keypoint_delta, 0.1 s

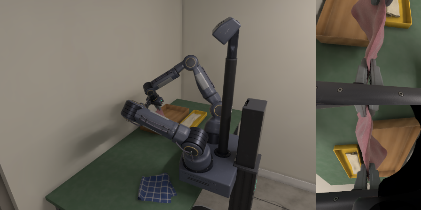R -17 664 1453, 26 85 46, -87 0 49, 4. L -60 748 1392, 33 75 57, 87 0 -50, 5. Base. Camera 922, -1 40 92, 100 4 0

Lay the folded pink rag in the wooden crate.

R512497520487518469479518474 L506476507490522472482522476
